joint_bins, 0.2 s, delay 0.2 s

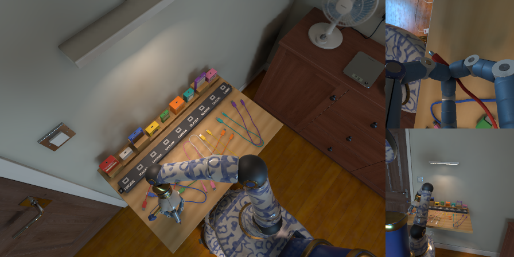R joints 12 27 47 102 9 80 52, 328 231 51, -54 20 -82, 77 -28 -57, 1, tips 0 -7 130, 8 3 133, -9 3 133. Torso joints 395. Base. Camera 263 214 1052, 26 -29 -92, -73 -68 0

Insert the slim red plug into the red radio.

120 109 125 117 106 111 134 0 128 129 127 127 128 127 129 128 127 128 128 128 128
